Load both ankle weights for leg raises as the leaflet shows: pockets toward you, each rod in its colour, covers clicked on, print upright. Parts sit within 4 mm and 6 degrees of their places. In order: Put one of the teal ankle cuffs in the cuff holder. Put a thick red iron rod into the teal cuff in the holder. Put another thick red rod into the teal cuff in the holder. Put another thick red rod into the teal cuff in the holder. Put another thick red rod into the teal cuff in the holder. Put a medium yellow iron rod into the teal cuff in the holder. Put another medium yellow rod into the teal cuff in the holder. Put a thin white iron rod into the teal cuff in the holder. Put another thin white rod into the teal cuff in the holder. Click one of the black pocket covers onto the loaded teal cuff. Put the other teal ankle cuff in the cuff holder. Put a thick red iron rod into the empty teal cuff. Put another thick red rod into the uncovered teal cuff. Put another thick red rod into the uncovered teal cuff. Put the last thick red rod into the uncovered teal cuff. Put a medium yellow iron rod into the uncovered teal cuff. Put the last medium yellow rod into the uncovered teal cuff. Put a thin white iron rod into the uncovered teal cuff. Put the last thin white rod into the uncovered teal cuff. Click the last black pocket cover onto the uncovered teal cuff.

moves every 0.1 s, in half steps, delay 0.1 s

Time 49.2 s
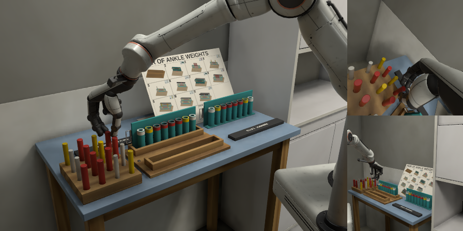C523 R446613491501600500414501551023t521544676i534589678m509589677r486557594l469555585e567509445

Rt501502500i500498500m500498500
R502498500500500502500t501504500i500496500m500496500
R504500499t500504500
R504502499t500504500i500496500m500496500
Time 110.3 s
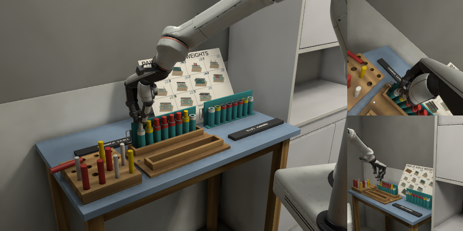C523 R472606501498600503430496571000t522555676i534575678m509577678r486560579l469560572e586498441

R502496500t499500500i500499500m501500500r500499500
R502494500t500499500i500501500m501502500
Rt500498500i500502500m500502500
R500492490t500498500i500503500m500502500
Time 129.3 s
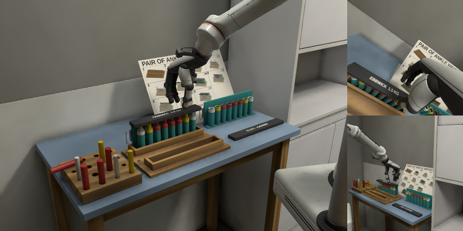C523 R506602531495600501445497584045t521532676i534600678m509599678r486558589l469556580e601494443

R578504566r500500503l501500502
R578504566501500496500r500500503l501500503
R578502566
R578502566
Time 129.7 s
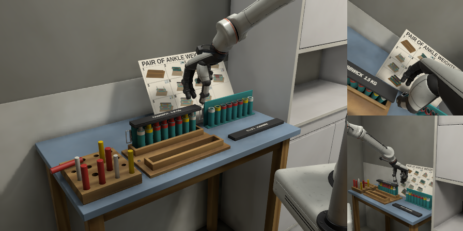C523 R524603547497600500445498583044t521533676i534599678m509599678r486557593l470555584e604494448

R578502568500500498500
R580504568
R578502566502500498500
R578504564501500496500
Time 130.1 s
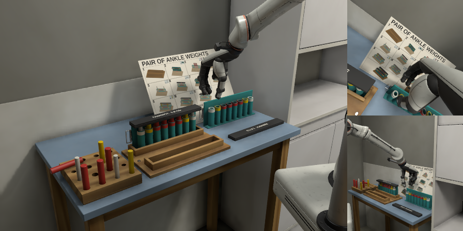C523 R541604562498600499445499583044t521533676i534599678m509599678r486557594l470556584e606496455

R571502561
R564504554502500498500
R544512535
R521518515
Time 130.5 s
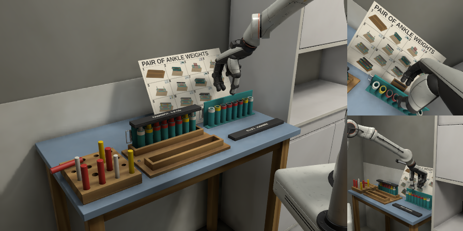C523 R554605574499600499444500583044t521533676i534599678m509599678r486557594l470556584e608498461

R507514503
hold
hold
hold
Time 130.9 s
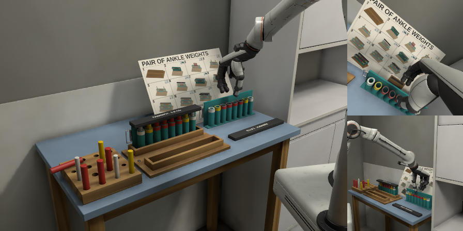C523 R557608577499600500444500583044t521533676i534599678m509599678r486557594l470556584e608499463

hold
R500506498t500502500i499496500m500497500
R498512498t500504500i499494500m500495500
R498516498t500504500i500494500m500495500
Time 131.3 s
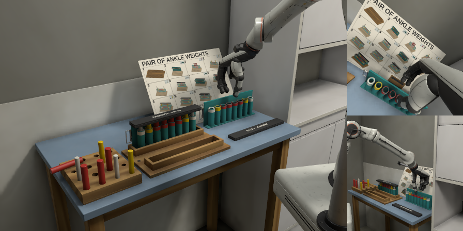C523 R557609577500600500444500583042t521534676i534597678m509597678r486557594l470556584e608499463

R500514498t500504500i500494500m500495500
R502514498t500503500i500494500m500495500
R502512498t500503500i500494500m500495500
R502510498t500504500i500494500m500495500
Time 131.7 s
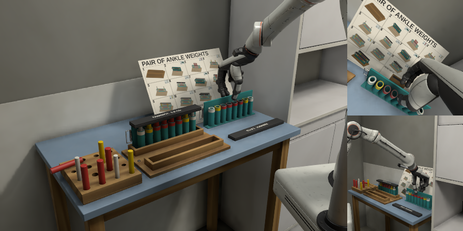C523 R556613577500600500444500583030t521539676i533589678m509590678r486557594l470556584e607500465

R502508500t500504500i500494500m500495500
R502506500t500504500i500494500m500495500
R502506498t500504500i500494500m500495500
Rt500504500i500494499m500495500
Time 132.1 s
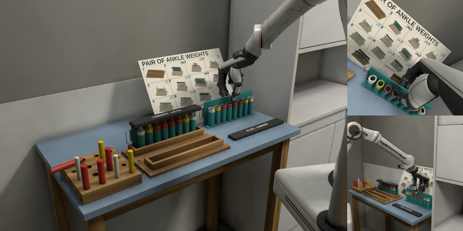C523 R556615577500600500444500583018t522543676i534582679m509584678r486557594l470556584e607500466

R502500498t500504500i500493499m500495500
Rt500504500i500494500m500495500
Rt499504500m500495500
Rt499504500i500501500m500495500
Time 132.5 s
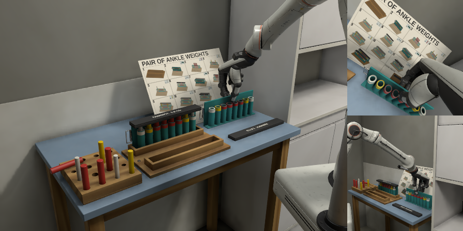C523 R556615577500600500444500583006t522549677i534574679m509577678r486557594l470556584e607501466

Rt500502500
Rt501504499i499495499m500499499r500500499
Rt501509497i498492498m499496497r500500496l500501497
Rt501513496i498490497m499494496l501500496
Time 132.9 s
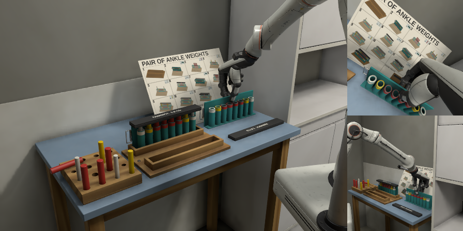C523 R556615577500600500444500583003t522550677i534574679m509575678r486557594l470556584e607501466

R502496498i498493497r500500496l501501496
R502478498t501514496i498492498r500500496l501501496
R500454498r500500496
R497424496t502514496r500501496l500501497
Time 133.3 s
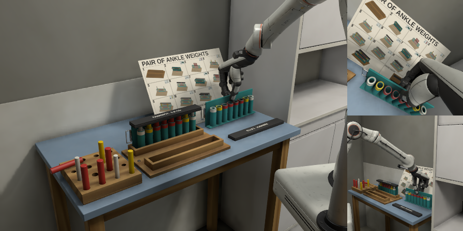C523 R556611577499600500444499583001t521551676i533573679m508574677r486557587l470557578e607500464

R496406490500498498500r500501496l500501497
R491396481498498498500
R483402470r500501496l500501497
R470414456496500499500
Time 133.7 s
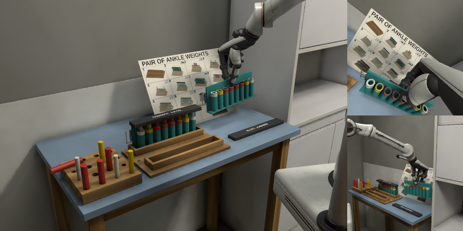C523 R554591573500600500444500583001t521551677i533572679m508574677r486558583l470558575e609496455

R460430442
R449454427494500499500m500495498r499502498l500501498
R444474418491500497500
R443490416491498497500
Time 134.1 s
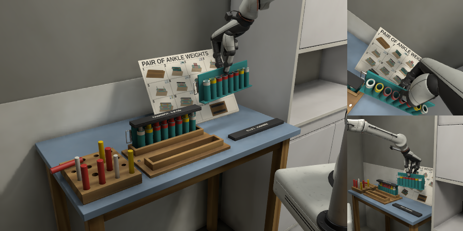C523 R543580558501600496444504583001t521551677i533572679m509575678r486560580l469560572e610493445

R441496415494498499500
R443498412494500499500
R441498413493500497500
R441498415491498497500
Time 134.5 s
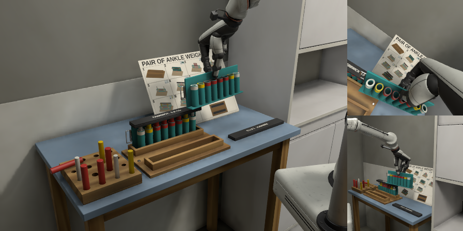C523 R531580539503600492444508583001t521551677i533572679m509575678r486560580l469560572e611491437

R443498416492498499500
R443498416492498499500
R443500414492500499500
R446508418494500499500
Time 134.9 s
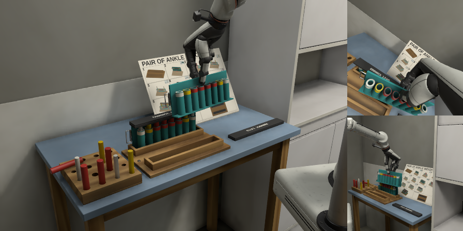C523 R518580520504599488444513582001t521551677i533572679m509575678r486560580l469560572e611491434

R448518421494498499500
R454538431494498499500
R462556443494500501500
R475570462494500501500
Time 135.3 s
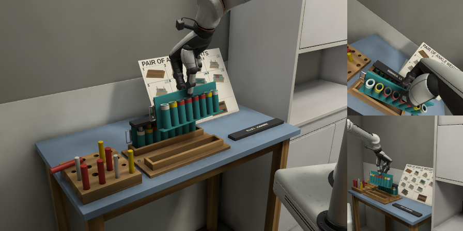C523 R508587506506599485443516581001t521551677i533572679m509575678r486560580l469560572e609491433

R488572480
R497560492
R502542498
R504518499
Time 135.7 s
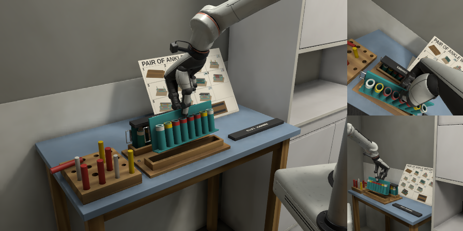C523 R505602501506598483443518581001t521551677i533572679m509575678r486560580l469560572e604492436

hold
R502498502
hold
R502500500500502500500
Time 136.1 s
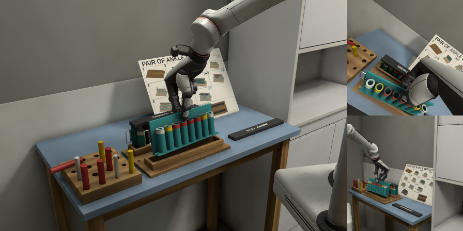C523 R505603501506598483443517581001t521551677i533572679m509575678r486560580l469560572e604492436

R500504502498512502500
R501512504499520504500
R501512504499516504500
R502508502
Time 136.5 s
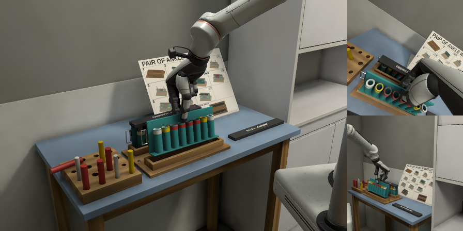C523 R505605502501598481452517586001t521550677i533572679m509575678r486560580l469560572e603492437

R503502504
R503500506
R503498508
R505498507
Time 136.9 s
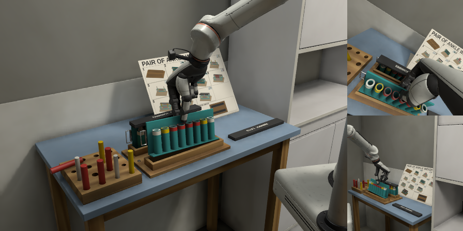C523 R505606503501598481452517586001t521550677i533572679m509575678r486560580l469560572e602492437

R506500501505500503500t503515495i499493497m500496498r500501499
R509504490511500506500
R515506479516500510500
R516508475516502512500
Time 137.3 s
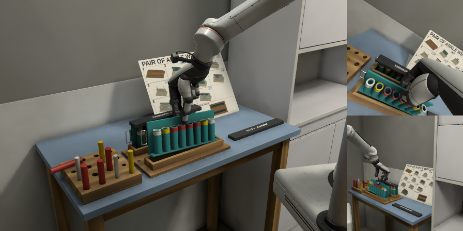C523 R507607502497599488452509587001t522551676i534572679m509575678r486561579l469560572e606491435

R513512480514502510500
R506516485511500504500
R496520487508500497500
R492520489505500493500
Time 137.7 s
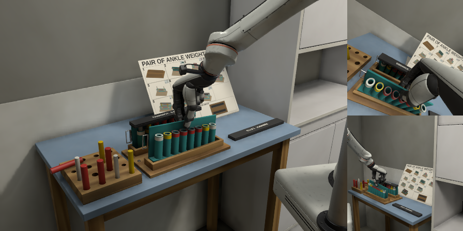C523 R507610499493600497452499588001t521551676i534572678m509575678r486561579l469560572e608491432

R495520493503500493500
Rt501513496m499494497
hold
hold
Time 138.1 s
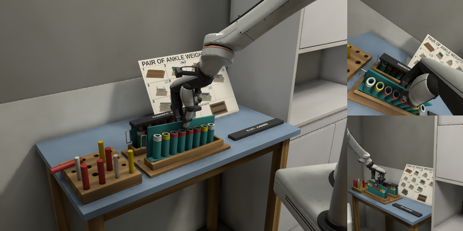C523 R506610499495600499452499588001t521552676i534572678m509575678r486561579l469560572e607491432

R504506499
R504492499
R502476500
R500464500500500500500
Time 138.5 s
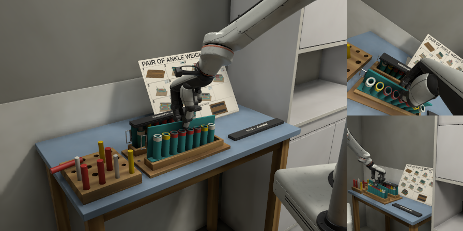C523 R507609499496600498452499588001t521551676i534572678m509575678r486561579l469560572e607491432

R501470504496500499500
R499480508491500497500
R498490512489500496500
R498494511487500496500
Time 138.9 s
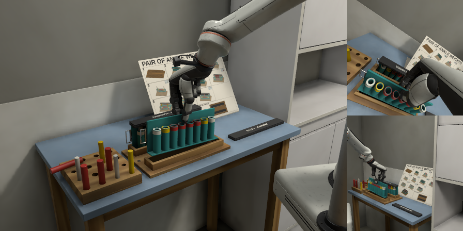C523 R506604500498600493452505588001t521551676i534572678m509575677r486561579l469560572e608491432

R498494511487500496500
R498494511488500498500
R498494511489500498500
R499496508489500498500
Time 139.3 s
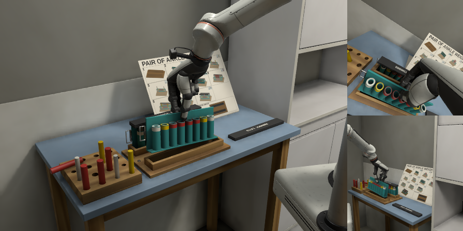C523 R505603501500599484452514587001t521551676i534572678m509575677r486561579l469560572e605492435

R501496504
hold
hold
hold
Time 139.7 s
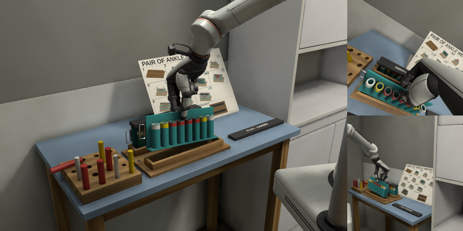C523 R505603502501598481452517586001t521551676i534572678m509575677r486561579l469560572e604492436

R500506498503498493500
R500514498506498489500
R500514498
R502508500
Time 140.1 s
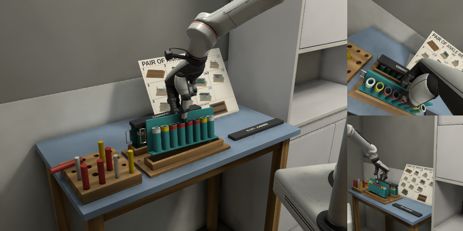C523 R505605502506599484452517586001t521551676i534572678m509575677r486561579l469560572e601493437

R505502503
R505500505
R503500508
R503500508
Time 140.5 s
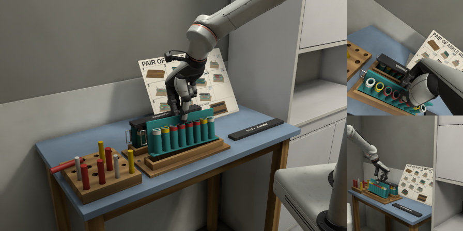C523 R505606503506599484452517586001t521551676i534572678m509575677r486561579l469560572e601493437

R506502501505500503500
R511504490511500506500
R515506479516500510500
R514506477518500511500
